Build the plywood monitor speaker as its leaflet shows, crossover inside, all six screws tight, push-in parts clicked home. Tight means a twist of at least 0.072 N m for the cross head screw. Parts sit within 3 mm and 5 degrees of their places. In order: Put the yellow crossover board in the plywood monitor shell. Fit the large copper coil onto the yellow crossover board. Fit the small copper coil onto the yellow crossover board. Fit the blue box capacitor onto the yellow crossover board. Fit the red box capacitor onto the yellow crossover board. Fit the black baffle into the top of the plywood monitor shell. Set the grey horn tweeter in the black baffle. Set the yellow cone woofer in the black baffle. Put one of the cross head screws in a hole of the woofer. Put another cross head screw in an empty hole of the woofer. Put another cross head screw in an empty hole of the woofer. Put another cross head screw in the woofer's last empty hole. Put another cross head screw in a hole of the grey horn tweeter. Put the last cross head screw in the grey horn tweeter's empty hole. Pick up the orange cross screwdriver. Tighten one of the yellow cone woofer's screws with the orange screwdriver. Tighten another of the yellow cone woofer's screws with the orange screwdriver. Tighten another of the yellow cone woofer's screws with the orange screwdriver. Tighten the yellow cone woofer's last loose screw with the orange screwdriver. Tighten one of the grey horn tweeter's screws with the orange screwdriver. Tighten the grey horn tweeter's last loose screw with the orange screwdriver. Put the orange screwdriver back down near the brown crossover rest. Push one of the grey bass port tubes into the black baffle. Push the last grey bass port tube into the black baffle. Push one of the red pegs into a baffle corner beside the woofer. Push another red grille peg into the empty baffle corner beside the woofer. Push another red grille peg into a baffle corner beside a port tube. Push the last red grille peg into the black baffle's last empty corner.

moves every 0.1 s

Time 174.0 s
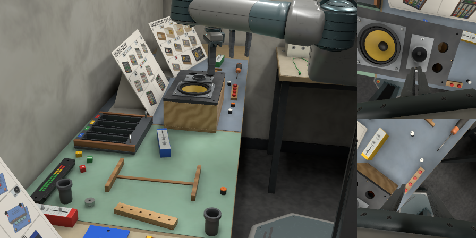C525 R572623690499600500593500536067e645540731 L538628640500600500483500599008e513548560

L501504499
L501506499
L501508499
L501508499
hold
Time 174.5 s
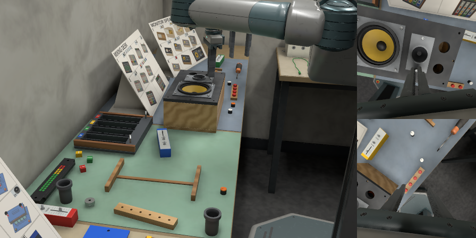C525 R572623690499600500593500536067e645540731 L538631641500600500483500599008e513550560

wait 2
L501499498
hold
L500500498
L500503499
L500506499500503500500
